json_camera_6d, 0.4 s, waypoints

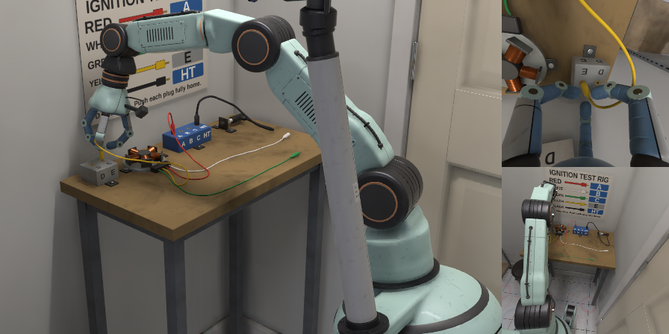R -341 -43 1626, -23 94 26, -84 -6 -54, 19, tips 0 -17 133, 15 9 133, -15 9 132. Base. Camera 1480, 1 -92 -40
{"arm": {"position": [-0.341, -0.043, 1.626], "rotation": [0.489, 0.346, -0.801, -0.840, -0.060, -0.539], "gripper": 0.019, "thumb": [0.000, -0.017, 0.133], "index": [0.015, 0.009, 0.133], "middle": [-0.015, 0.009, 0.132]}, "base": [0.000, 0.000, 0.000]}

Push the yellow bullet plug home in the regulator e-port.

{"arm": {"position": [-0.341, -0.043, 1.626], "rotation": [0.490, 0.347, -0.799, -0.840, -0.055, -0.539], "gripper": 0.016, "thumb": [0.000, -0.015, 0.133], "index": [0.012, 0.007, 0.132], "middle": [-0.013, 0.008, 0.132]}, "base": [0.000, 0.000, 0.000]}
